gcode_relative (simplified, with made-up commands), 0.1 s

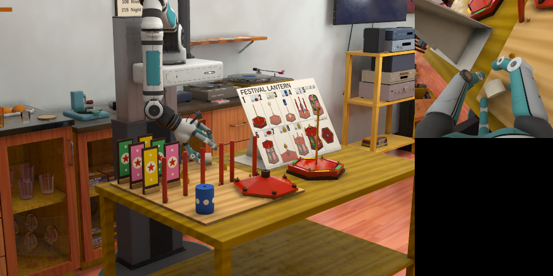R 420 -92 74, 46 66 -59, -34 -49 -81, 75, tips 0 -10 146, 35 -12 147, 37 51 147, -38 51 147, -27 -9 147. Base. Camera 1925 -1450 605, -73 65 -24, 67 75 0

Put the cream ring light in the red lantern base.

G91 G1 X-0.7 Y-2.1 Z-0.7 A2.4 B-1.6 C-0.2 S74.6
